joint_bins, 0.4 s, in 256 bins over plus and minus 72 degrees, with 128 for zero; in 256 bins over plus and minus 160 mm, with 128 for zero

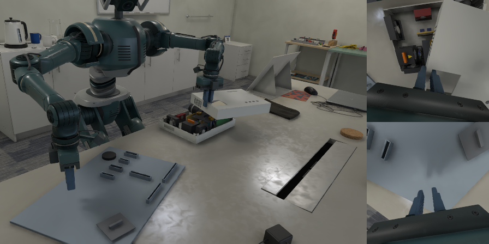R joints 72 71 -78 61 -92 83 -71, 457 -582 73, 0 1 -100, 88 -48 -1, 21. L joints 89 28 -89 93 89 -90 -141, 480 95 144, 0 0 -100, 43 90 -1, 12. Torso joints 330. Base. Camera 1089 -981 578, -51 76 -40, 81 58 7

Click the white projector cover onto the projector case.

128 128 128 128 128 128 128 49 128 128 128 128 128 128 128 0 128 126 77 140
